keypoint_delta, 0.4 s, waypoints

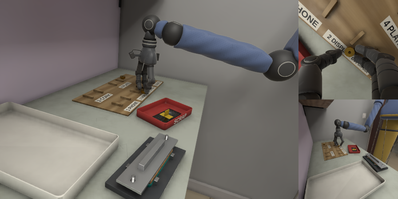R 10 279 806, 0 100 -1, -38 1 93, 32, tips 0 -28 177, 15 27 178, -15 26 178. Base. Camera 318, 4 39 92, 99 -11 0

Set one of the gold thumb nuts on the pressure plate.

R500510500501500496498500505t500499500i500500500m500500501 B500500500
